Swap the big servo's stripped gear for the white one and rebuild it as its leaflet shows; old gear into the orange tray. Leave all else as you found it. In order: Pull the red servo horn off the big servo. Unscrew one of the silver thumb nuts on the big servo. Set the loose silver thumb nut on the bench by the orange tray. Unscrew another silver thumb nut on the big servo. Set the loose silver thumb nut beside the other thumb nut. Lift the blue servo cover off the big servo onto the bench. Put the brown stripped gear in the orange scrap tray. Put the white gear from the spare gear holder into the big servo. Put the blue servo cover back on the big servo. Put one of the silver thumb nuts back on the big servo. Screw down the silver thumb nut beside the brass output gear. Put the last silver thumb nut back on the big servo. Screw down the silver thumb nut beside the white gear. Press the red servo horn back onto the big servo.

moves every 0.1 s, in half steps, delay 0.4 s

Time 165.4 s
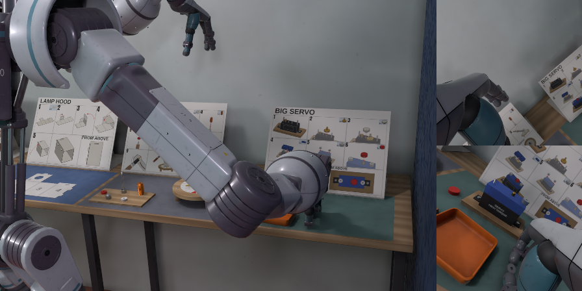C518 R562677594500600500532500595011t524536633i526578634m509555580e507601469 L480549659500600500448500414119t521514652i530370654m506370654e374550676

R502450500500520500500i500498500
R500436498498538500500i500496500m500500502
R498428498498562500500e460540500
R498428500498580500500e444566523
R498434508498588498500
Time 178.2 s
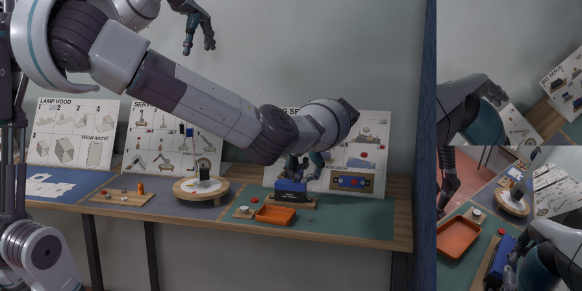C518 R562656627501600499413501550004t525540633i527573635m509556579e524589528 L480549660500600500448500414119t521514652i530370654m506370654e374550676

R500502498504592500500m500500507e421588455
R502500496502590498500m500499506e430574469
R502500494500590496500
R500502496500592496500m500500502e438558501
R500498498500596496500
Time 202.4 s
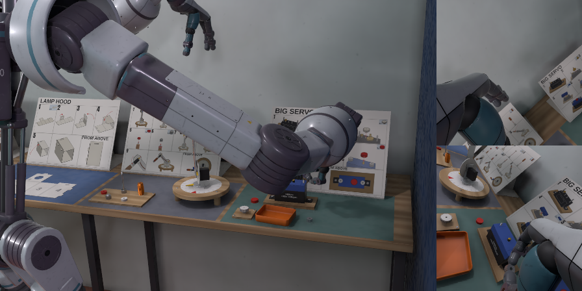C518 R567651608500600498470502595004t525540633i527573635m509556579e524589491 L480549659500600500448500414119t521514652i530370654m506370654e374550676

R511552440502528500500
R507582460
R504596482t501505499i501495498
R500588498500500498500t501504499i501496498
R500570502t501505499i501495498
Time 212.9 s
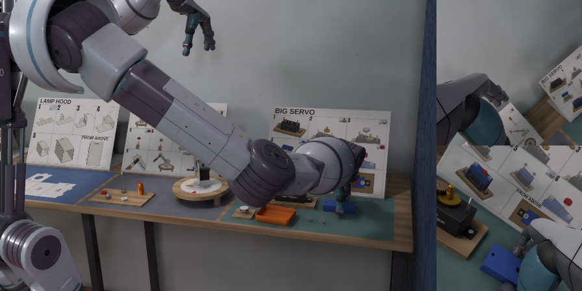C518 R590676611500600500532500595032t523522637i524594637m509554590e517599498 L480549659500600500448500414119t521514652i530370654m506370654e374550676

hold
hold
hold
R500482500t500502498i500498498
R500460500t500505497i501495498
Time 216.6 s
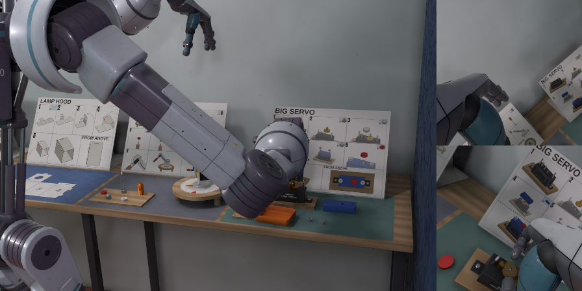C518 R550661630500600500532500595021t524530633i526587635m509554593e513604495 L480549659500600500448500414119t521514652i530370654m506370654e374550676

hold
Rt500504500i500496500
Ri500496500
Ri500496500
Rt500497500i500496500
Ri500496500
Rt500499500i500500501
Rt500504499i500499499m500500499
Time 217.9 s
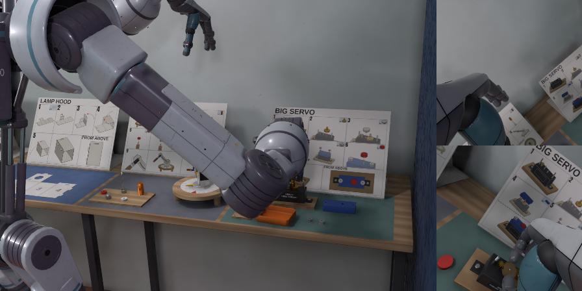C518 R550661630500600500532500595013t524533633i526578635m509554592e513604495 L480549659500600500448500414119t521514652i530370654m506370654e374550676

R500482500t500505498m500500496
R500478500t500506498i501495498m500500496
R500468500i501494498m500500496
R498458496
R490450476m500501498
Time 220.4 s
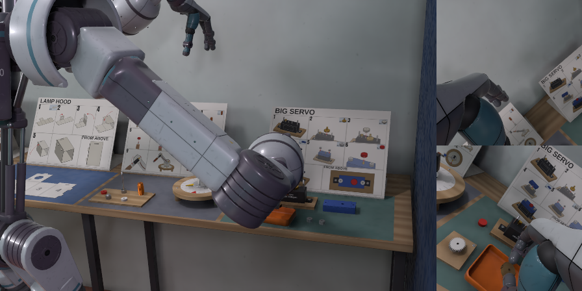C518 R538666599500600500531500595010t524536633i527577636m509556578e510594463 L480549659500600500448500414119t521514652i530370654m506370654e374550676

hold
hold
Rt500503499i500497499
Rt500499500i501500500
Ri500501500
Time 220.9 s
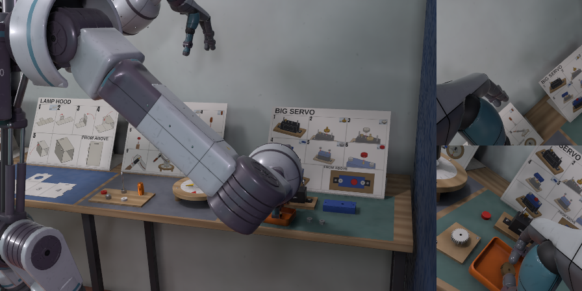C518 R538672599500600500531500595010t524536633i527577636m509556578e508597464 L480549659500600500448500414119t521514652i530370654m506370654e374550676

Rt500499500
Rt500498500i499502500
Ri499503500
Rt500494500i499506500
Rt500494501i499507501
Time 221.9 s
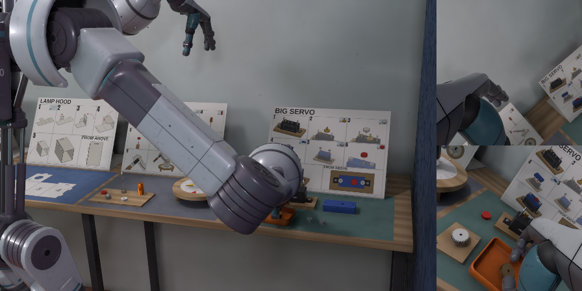C518 R538672599500600500531500595018t524531632i526583635m509556578e508597464 L480549659500600500448500414119t521514652i530370654m506370654e374550676

R484450506t500505498i500494498m500501497
R460456512t500501500i500501500m500500501
R430472525i500502501
R414488531t500501501
R416496531
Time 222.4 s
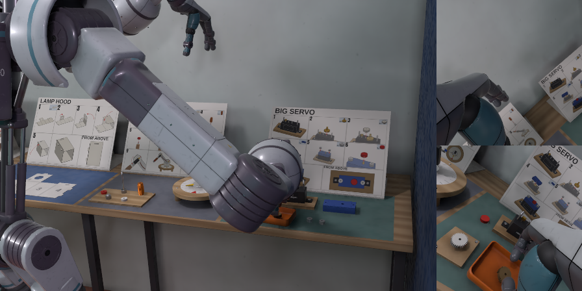C518 R538668599500600500532500595017t524531633i526582635m509554592e509595464 L480549659500600500448500414119t521514652i530370654m506370654e374550676

R430500527t500501500
R446502521
R466502512
hold
hold
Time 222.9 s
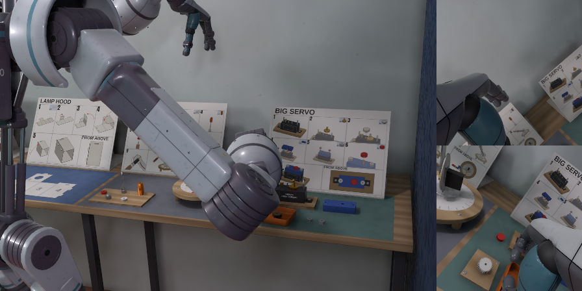C518 R520662606500600500532500595015t524533633i526583635m509554593e505601466 L480549659500600500448500414119t521514652i530370654m506370654e374550676

hold
R498522504t500497500i499504500
R494542508
R492550506
R496542504
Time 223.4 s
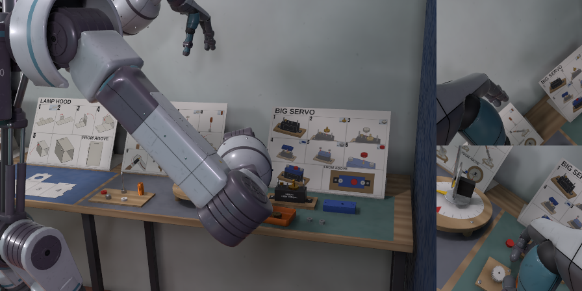C518 R514663608500600500532500595016t524533633i526583635m509554593e502605468 L480549659500600500448500414119t521514652i530370654m506370654e374550676

R498530500
R500520500
R500510500
R500504500
hold
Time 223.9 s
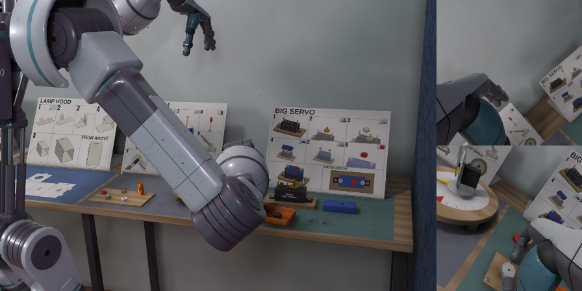C518 R513672609500600500531500595020t524530633i525587635m509554593e499609470 L480549659500600500448500414119t521514652i530370654m506370654e374550676

hold
Rt500503500i500496500
Rt500505500i501495500
Ri501495500
Ri501495500
Ri500495500
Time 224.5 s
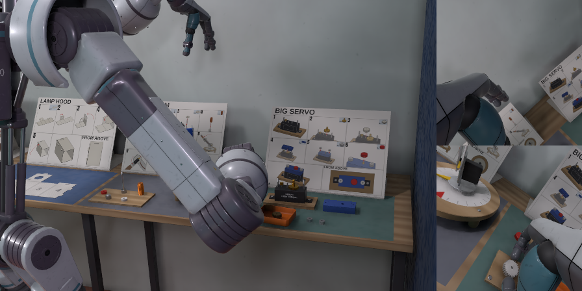C518 R513674609500600500531500595020t524530633i525587635m509554593e498610470 L480549659500600500448500414119t521514652i530370654m506370654e374550676

Rt500496500i500495500
Rt500499499i500499499m500500499
Rt500503498i500498498m500500497
Rt501505498i501496497m500499496
Ri501496498m500500496
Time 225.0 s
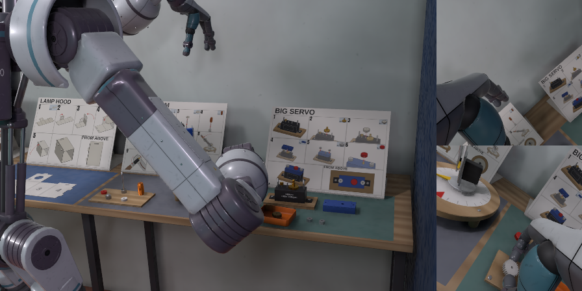C518 R513674609500600500531500595012t524534634i526579636m509554593e498610470 L480549659500600500448500414119t521514652i530370654m506370654e374550676

R500496500t500504499i501494498m500500496
R500488500m500500496
R500480500m500500496
R500474500m500500496
R500464500
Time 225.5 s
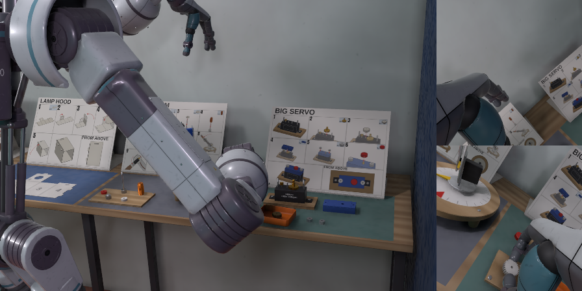C518 R513674609500600500532500595011t525535632i526578634m509554589e498610470 L480549659500600500448500414119t521514652i530370654m506370654e374550676

R500446500m500500496
R504428504
R512412508
R534420520m500502498
R566448537
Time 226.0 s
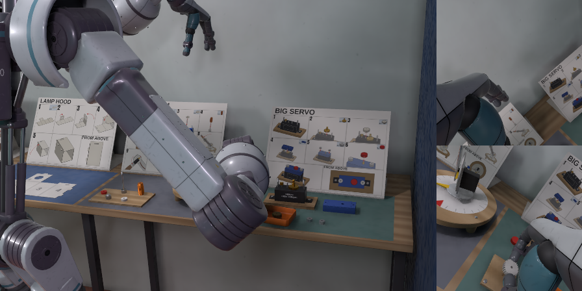C518 R513667609500600500531500595010t524535633i526578635m509554582e500608470 L480549659500600500448500414119t521514652i530370654m506370654e374550676

R589480549
R599494555
R597498555
R591500551
R579502543
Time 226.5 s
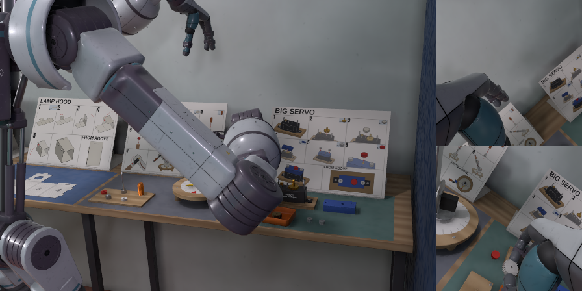C518 R522650614500600500532500595011t524535633i526578635m509556578e508602473 L480549659500600500448500414119t521514652i530370654m506370654e374550676

R562506533
R542510523
R524514514
R512510506
hold
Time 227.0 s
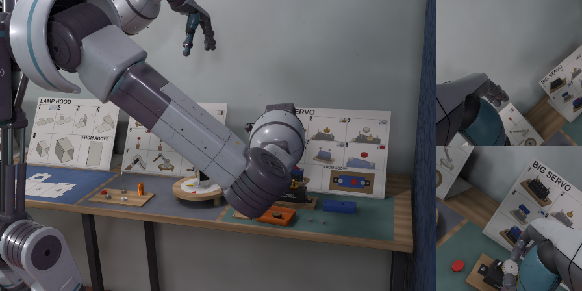C518 R545650627499600500532500595011t524535633i526578635m509556578e514601489 L480549659500600500448500414119t521514652i530370654m506370654e374550676

hold
R500500500
hold
R500510500
R500524500
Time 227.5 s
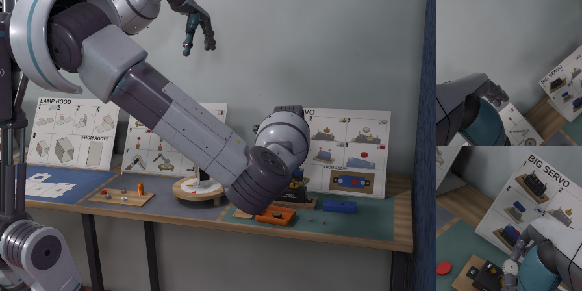C518 R550652629500600500532500595011t524535633i526578635m509556578e515602494 L480549659500600500448500414119t521514652i530370654m506370654e374550676

R500532500
R502526500
R502518500
R500512498
R500508500
R500506500
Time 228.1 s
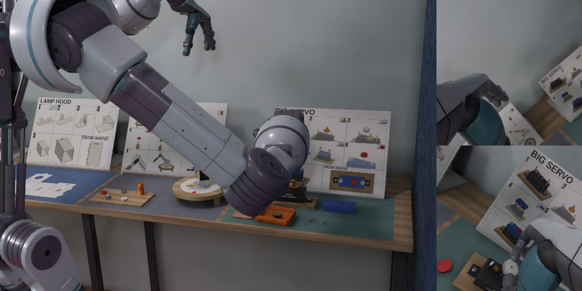C518 R550656630500600500532500595011t524535633i526578635m509556578e514603494 L480549659500600500448500414119t521514652i530370654m506370654e374550676

R500504500
R500504500
hold
hold
hold
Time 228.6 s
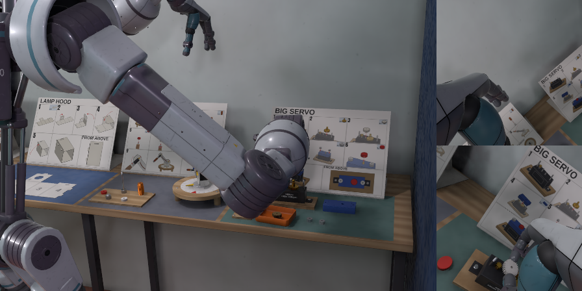C518 R550659629500600500532500595011t524536633i526578635m509556578e513604495 L480549659500600500448500414119t521514652i530370654m506370654e374550676

R500504500
R500508500
R500512500
R500512500
R500512500
R500510500
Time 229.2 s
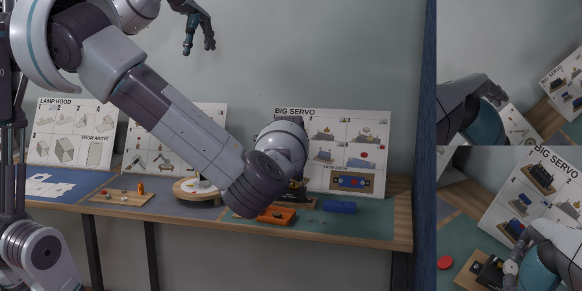C518 R551660629500600500532500595011t524536633i526578635m509556578e513604495 L480549659500600500448500414119t521514652i530370654m506370654e374550676

R500506500
hold
hold
Ri501496499
R500500500t500501500i500499500
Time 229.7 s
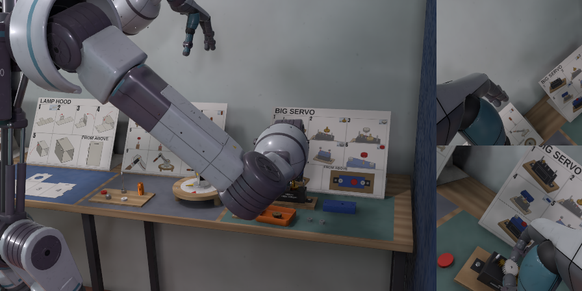C518 R551663629500600500532500595011t524536633i526578635m509556578e512605495 L480549659500600500448500414119t521514652i530370654m506370654e374550676

Rt500499500i500501500
R500498500
Rt500499500
R500494500t500498500i500501500
R500482500t500496500i499503500
R504468500t500492500i499508500m500499504
R516454494t500491500i499510500m500498508
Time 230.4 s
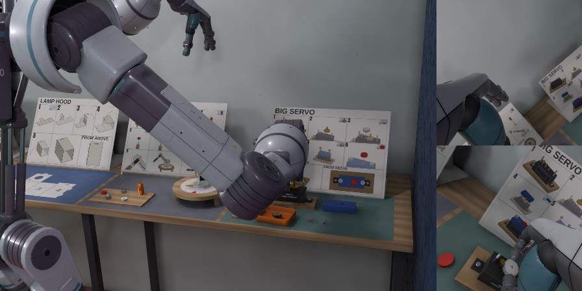C518 R550662629500600500532500595013t524534633i526580635m509556578e512605495 L480549659500600500448500414119t521514652i530370654m506370654e374550676

R534448486t498491506i498511503m500498509
R564460471i498508504m500500508
R588480459t500497504i499504504m500501506
R601496451t500499501m500501504
R605500451t499500500
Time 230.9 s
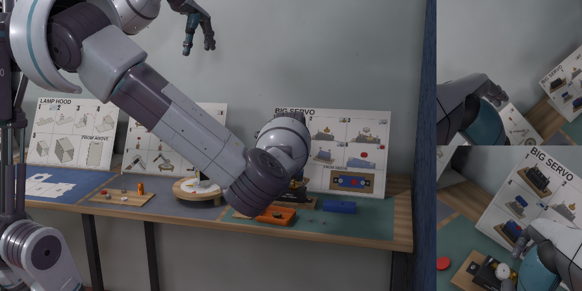C518 R552655629500600500532500595027t524525633i525589635m509554584e514603494 L480549659500600500448500414119t521514652i530370654m506370654e374550676

R603504453t500501500m500500501
R597512455t501500500
R574536465t501500500
R546560477
R520564492
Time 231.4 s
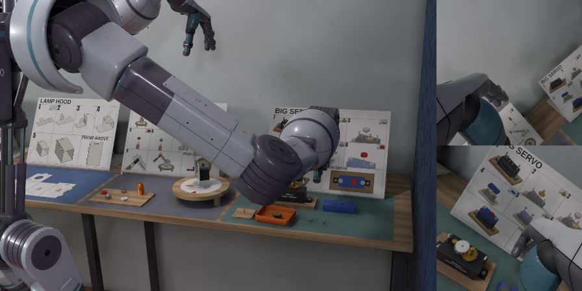C518 R576651617500600500532500595034t522521639i524595640m509555592e520594490 L480549659500600500448500414119t521514652i530370654m506370654e374550676

R508550498
R500526500
R498510500
hold
hold
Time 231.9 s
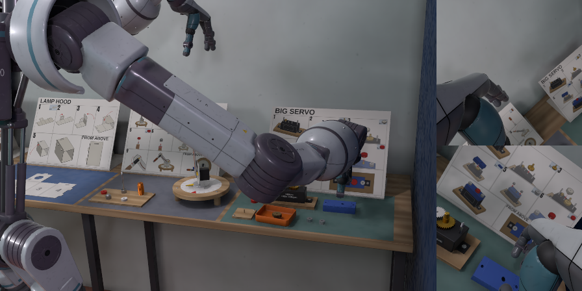C518 R590662611499600500532500595034t523521639i524595640m509555592e520594493 L480549659500600500448500414119t521514652i530370654m506370654e374550676

R500522502
R500544502
R500552502
R500542502
R500530502
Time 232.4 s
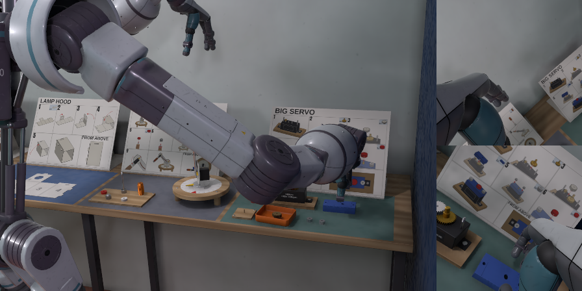C518 R590665611500600500532500595034t523521639i524595640m509555592e519596494 L480549659500600500448500414119t521514652i530370654m506370654e374550676

R498522498
R500510498
hold
hold
Rt500499500
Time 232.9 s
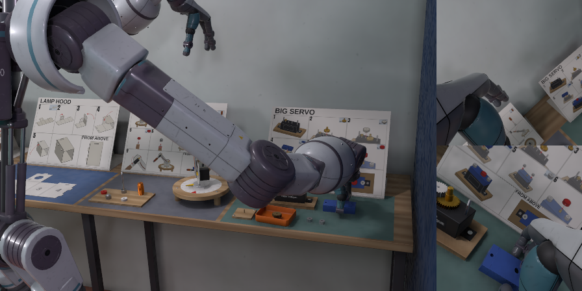C518 R590675611500600500532500595033t523521639i524595640m509555592e517600497 L480549659500600500448500414119t521514652i530370654m506370654e374550676

Rt500501497i500499497
Rt501505495i501495495
hold
Ri501495499
R500498502i501495500
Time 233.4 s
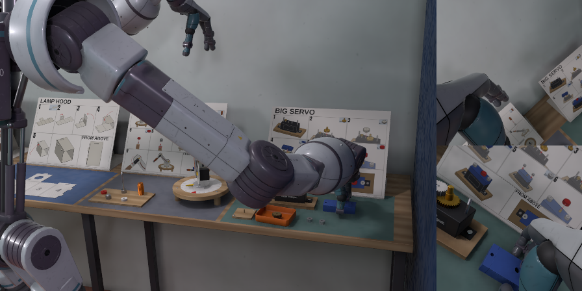C518 R590675611500600501532499595033t523521638i524595639m509555592e517600497 L480549659500600500448500414119t521514652i530370654m506370654e374550676

Rt499499502i500498499
Rt500503502i501496498m500500497
Rt500508500i501493497m500499496
R500498500t501510498i501492497m500500496
R500490500t501512495i501489498m500500496
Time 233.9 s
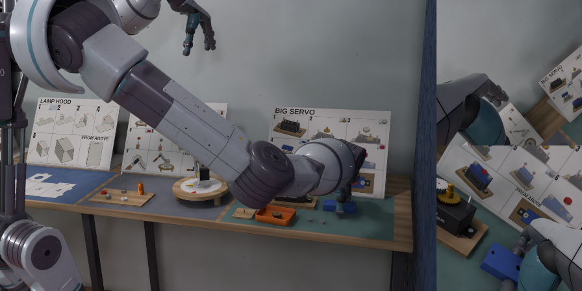C518 R590676611500600500532500595026t524525634i525589636m509555592e517600498 L480549659500600500448500414119t521514652i530370654m506370654e374550676

R500476500m500500496
R500452500m500500496
R500432500m500500496
R502410500i502489496m500500496
R494400502
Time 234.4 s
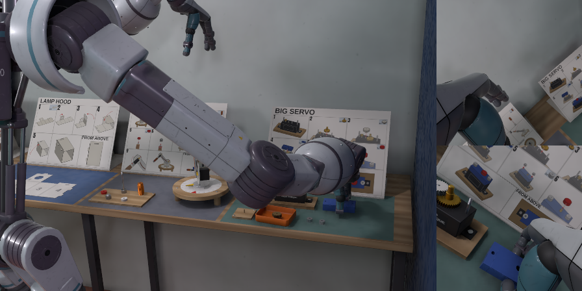C518 R590675611500600500532500595024t524527634i525588635m509554587e517600497 L480549659500600500448500414119t521514652i530370654m506370654e374550676

R466412516m500501497
R430440533
R403472545
R397488547
R397500547
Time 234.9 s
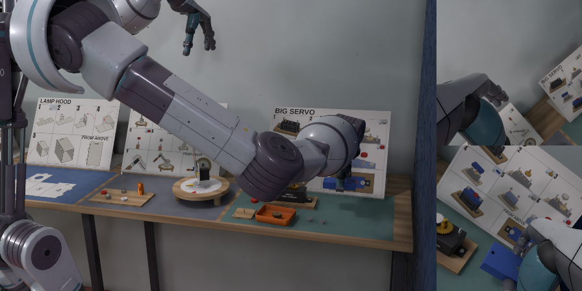C518 R589654612501600500532499595024t524527634i525588635m509554581e521593492 L480549659500600500448500414119t521514652i530370654m506370654e374550676

R405502545
R420506537
R438512529
R462516516
R480518508500500502500
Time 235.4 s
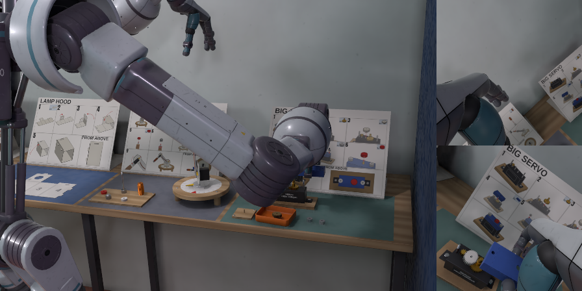C518 R564649623500600500532500595024t524527634i525588635m509555579e519596491 L480549659500600500448500414119t521514652i530370654m506370654e374550676

hold
R500504500
hold
hold
R500510498500502500500
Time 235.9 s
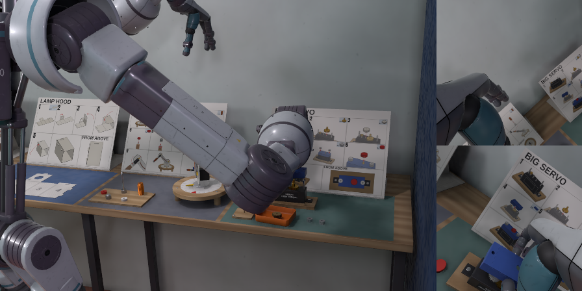C518 R553652629500600500532500595024t524527634i525588635m509555579e515601494 L480549659500600500448500414119t521514652i530370654m506370654e374550676

R500520498500504500500
R500520498500504500500
R502512500
R500508500t502510497
R498508500
hold
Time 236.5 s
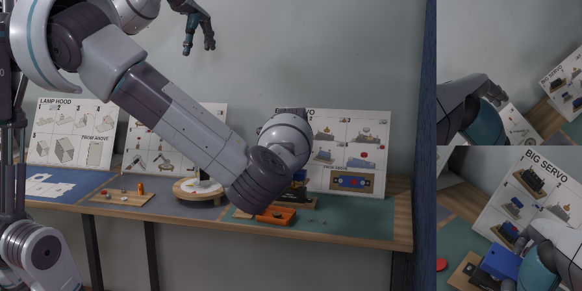C518 R553654628500600500533500594024t524527634i525588635m509555579e515602494 L480549659500600500448500414119t521514652i530370654m506370654e374550676

hold
hold
R500506500
R500514500
R500518500
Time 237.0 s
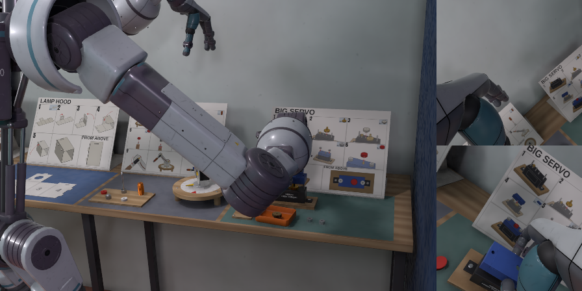C518 R553657628500600500534500594024t525527634i525588635m509555579e514603494 L480549659500600500448500414119t521514652i530370654m506370654e374550676

R500516500500498500500
R500516500
R500516500500498500500
R500516500
R500514500500498498500
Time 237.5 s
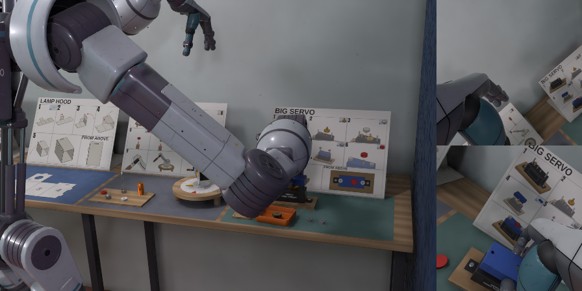C518 R553659628500600500534500594024t525527634i525588635m509555579e513603494 L480549659500600500448500414119t521514652i530370654m506370654e374550676

R500510500
hold
hold
Rt501507498i501492498
Rt500503499i500497499
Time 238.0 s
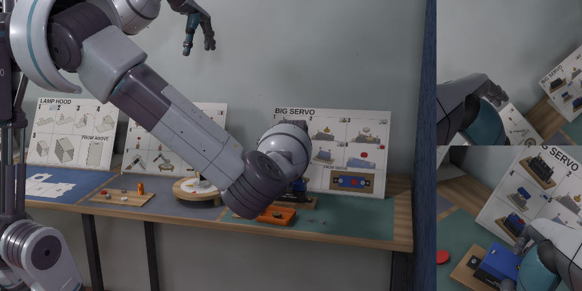C518 R553663628500600500532500595024t525527634i525588635m509555579e513604495 L480549659500600500448500414119t521514652i530370654m506370654e374550676

Rt500499500i500500501
Ri500501500
Rt500499500
Rt500499500
Rt500496501i500502500
Rt499495504i499505503m500499504
Ri499505503m500500507
Rt499500501i499502502m500500507
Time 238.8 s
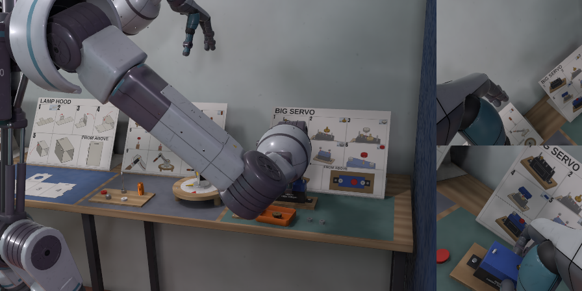C518 R553664628500600500532500595026t525526634i525590635m509555579e512604494 L480549659500600500448500414119t521514652i530370654m506370654e374550676

R500498500m500500507
R500488500m500500507
R500478500m500499507
R500470500m499500505
R500470500m500500501
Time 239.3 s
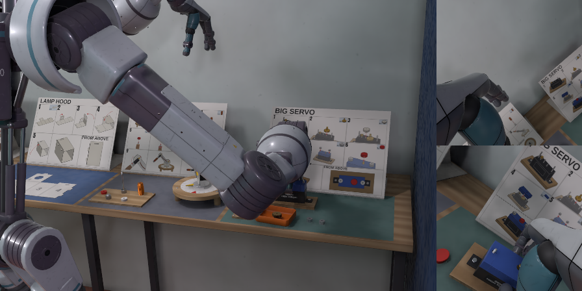C518 R553664628500600500532500595033t524521637i524594638m509555585e512604494 L480549659500600500448500414119t521514652i530370654m506370654e374550676

R500480500
Rm500500499
hold
hold
R504484494t501503497i501497497
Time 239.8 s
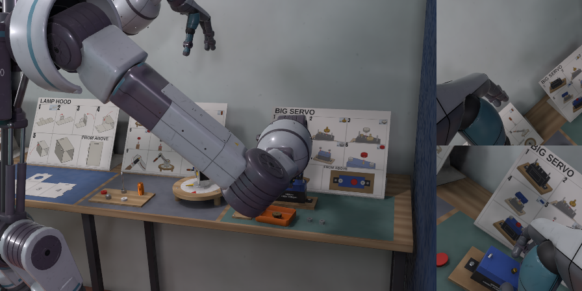C518 R553658628501600500532500595032t524522636i524594638m508554594e514603494 L480549659500600500448500414119t521514652i530370654m506370654e374550676

R508468484t500507497i501493497
R520466460t500509498i501491498
R529478434t500509499i501495500
R539490416i500495500
R545494407500500502500t500496500i500497500
R547500401t500498499i501494498m500500497
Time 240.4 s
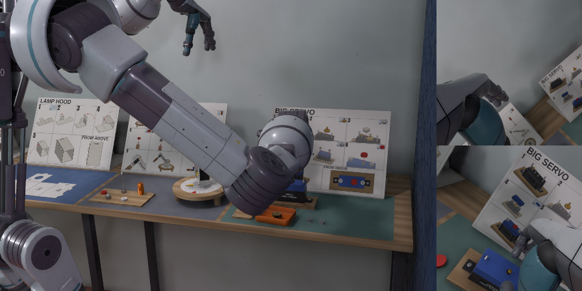C518 R554654627501600500532500595027t524525634i525591635m508554593e515601492 L480549659500600500448500414119t521514652i530370654m506370654e374550676

R547502401t500498500i500498500m500501500
R543514405t500503500m500500501
R539530416t500501501
R525554444t501504499i501496499m500500499
R512568474t500501500i500501500m500500501
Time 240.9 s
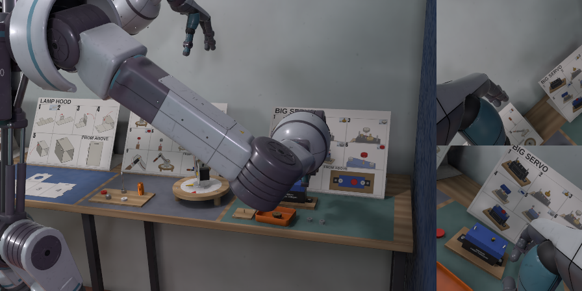C518 R563651606500600500532500595018t524530633i526582635m508554592e518590474 L480549659500600500448500414119t521514652i530370654m506370654e374550676

R502566494t500502500m500500501
R500548502m500500501
R500524502
hold
R500502498
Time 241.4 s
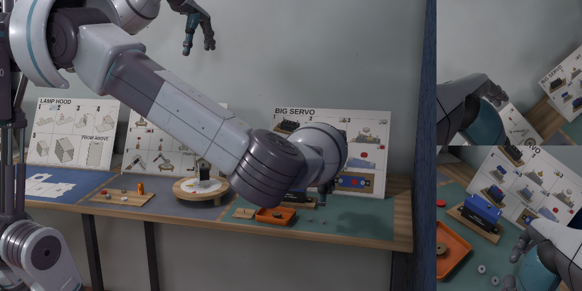C518 R571660589500600500532500595013t524534633i526579635m508554592e517584463 L480549659500600500448500414119t521514652i530370654m506370654e373550676

hold
hold
hold
R500520502
R500540502
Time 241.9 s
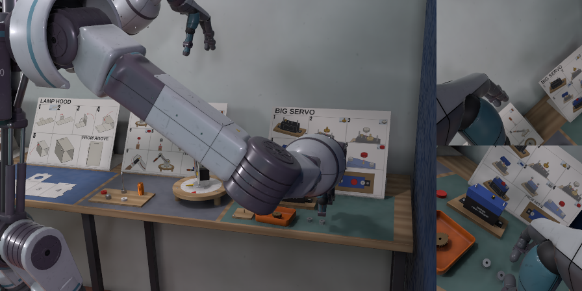C518 R571667589500600500532500595013t524535633i526582635m508554593e516587464 L480549659500600500448500414119t521514652i530370654m506370654e374550676

R500548502
R502538502
R500528502
R500520500
R500510500
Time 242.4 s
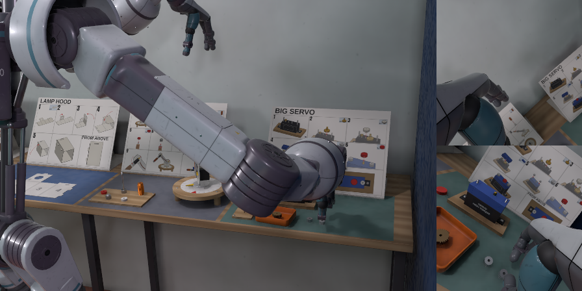C518 R571671589500600500532500595013t524535633i526582635m508554593e515590466 L480549659500600500448500414119t521514652i530370654m506370654e374550676

hold
R498506498
hold
Rt500502500i500500501
Rt500505500i500496501
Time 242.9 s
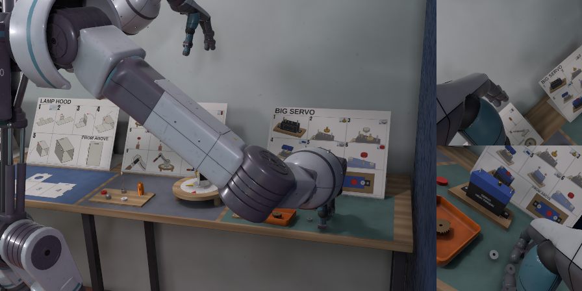C518 R572677589500600500532500595013t524535633i526581634m508554593e513593468 L480549659500600500448500414119t521514652i530370654m506370654e374550676

hold
hold
Ri500496501
hold
Rt500501500i500496501
Rt500498500i500500501
